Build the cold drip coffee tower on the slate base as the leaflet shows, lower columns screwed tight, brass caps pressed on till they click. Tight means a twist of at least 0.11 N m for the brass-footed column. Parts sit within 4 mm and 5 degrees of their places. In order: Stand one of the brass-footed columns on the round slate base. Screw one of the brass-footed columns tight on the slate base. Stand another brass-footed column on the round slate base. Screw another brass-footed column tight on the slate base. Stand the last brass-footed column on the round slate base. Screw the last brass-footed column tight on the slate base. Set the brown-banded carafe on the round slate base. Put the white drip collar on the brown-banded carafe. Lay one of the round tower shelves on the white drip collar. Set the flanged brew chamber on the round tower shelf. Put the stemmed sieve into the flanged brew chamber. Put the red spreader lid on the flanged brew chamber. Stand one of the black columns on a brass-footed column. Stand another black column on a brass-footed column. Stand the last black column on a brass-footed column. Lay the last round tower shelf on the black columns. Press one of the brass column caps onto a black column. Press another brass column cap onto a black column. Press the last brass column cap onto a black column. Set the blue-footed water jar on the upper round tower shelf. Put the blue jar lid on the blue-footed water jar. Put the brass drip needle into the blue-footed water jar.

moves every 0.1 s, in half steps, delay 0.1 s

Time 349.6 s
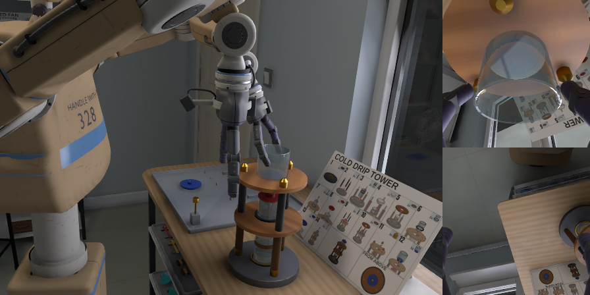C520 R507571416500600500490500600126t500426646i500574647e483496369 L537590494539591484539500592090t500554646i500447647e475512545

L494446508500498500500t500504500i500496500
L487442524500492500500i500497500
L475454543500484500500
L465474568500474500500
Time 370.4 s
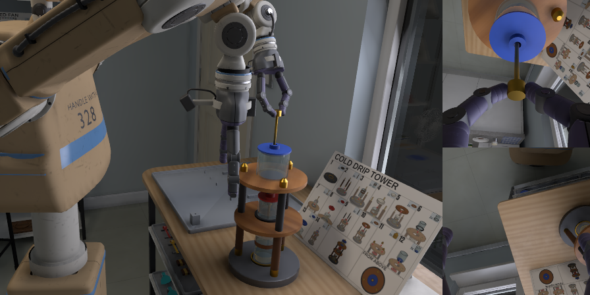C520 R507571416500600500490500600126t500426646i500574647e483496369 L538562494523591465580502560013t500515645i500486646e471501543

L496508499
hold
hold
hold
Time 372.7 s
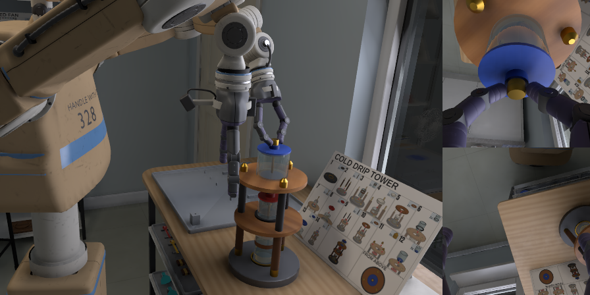C520 R507571416500600500490500600126t500426646i500574647e483496369 L538580494523591465580502560019t500519645i500483647e474512548

Li500497500
L494486501t500508501i500491500
L490464502
L474444504
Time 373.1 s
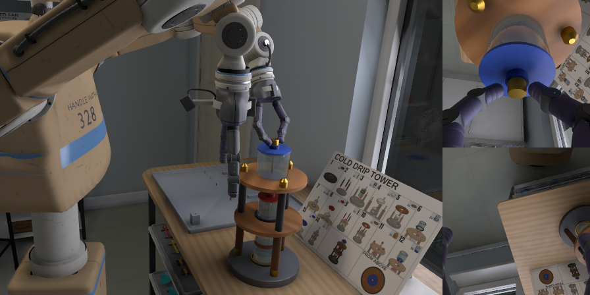C520 R507571416500600500490500600126t500426646i500574647e483496369 L537579494523591465580502560027t500522645i500478647e474511548

L451436509502500500500
L428442515t500501500e463464544
L412456521
L408468522500500500500
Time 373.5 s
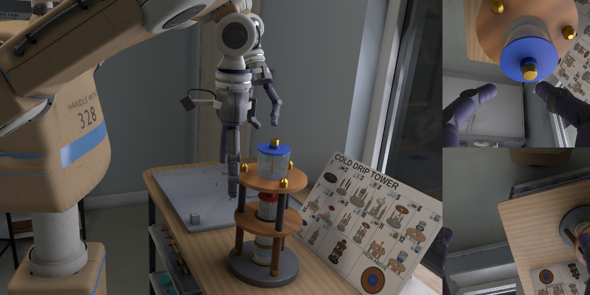C520 R507571416500600500490500600126t500426646i500574647e483496369 L529568496524591466580501560039t500528646i500472647e468505554

L414480520
L433498514
L461516507502502501500
L480522503
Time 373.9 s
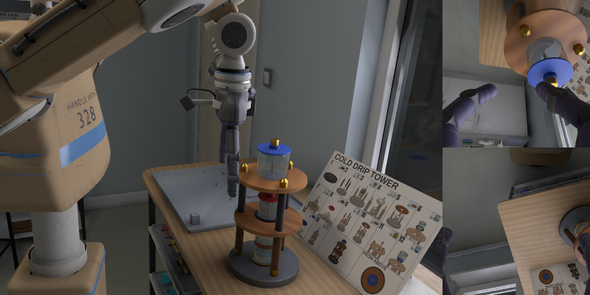C520 R506571417500600500490500600126t500426646i500574647e483496369 L513564500525591466580500560040t500528646i500472647e460503565

L492514500500500500500
hold
hold
hold
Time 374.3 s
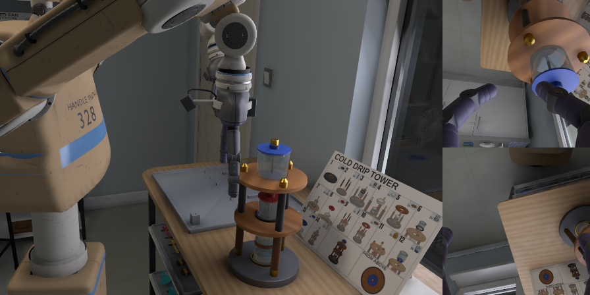C520 R507571416500600500490500600126t500426646i500574647e483496369 L511568501525591467580500560040t500528646i500472647e460505567

hold
hold
hold
hold
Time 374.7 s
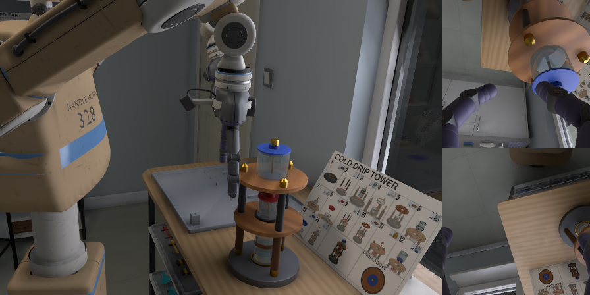C520 R507571417500600500490500600126t500426646i500574647e483496369 L511568501525591466580500560040t500528646i500472647e460505567

hold
hold
hold
hold
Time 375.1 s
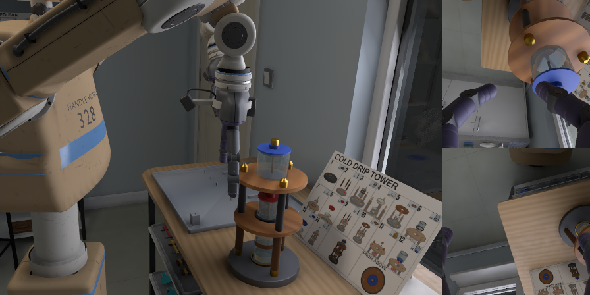C520 R507571417500600500490500600126t500426646i500574647e483496369 L511568501525591466580500560040t500528646i500472647e460505567

done
